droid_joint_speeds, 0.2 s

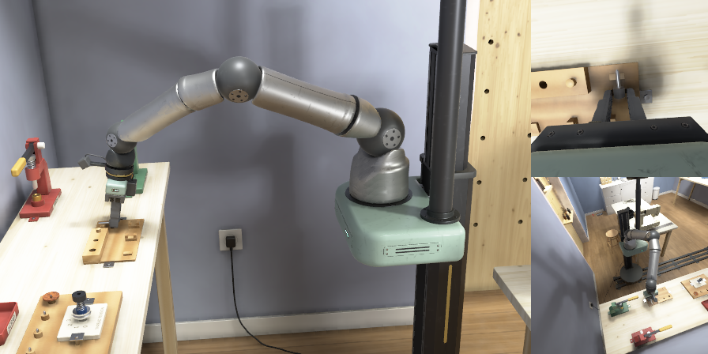R joints -17 60 -41 78 49 49 -35, 702 -73 23, 19 -1 -98, -3 -100 0, 24. Torso joints 509. Base. Camera 434 1587 794, -7 -92 -38, -100 9 -4

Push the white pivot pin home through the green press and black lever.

[0.00, 0.00, 0.00, -0.01, 0.00, 0.00, 0.00, 0.94, 0.000, 0.000, 0.000, 0.00]
